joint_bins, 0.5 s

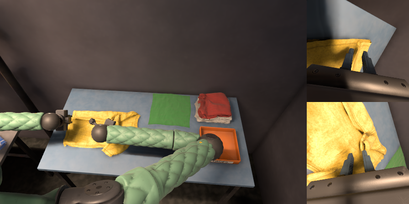R joints 46 56 -74 136 18 -91 17, 603 -226 61, 62 -15 -77, 64 -48 60, 25. L joints 81 35 -107 120 32 -68 2, 705 17 57, 59 -15 -79, 78 -12 61, 24. Torso joints 687. Base. Camera -86 -366 1097, 63 -9 -77, -15 -99 -1

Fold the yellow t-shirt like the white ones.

134 137 143 136 177 127 122 64 143 130 132 139 198 115 102 74 128 128 128 128
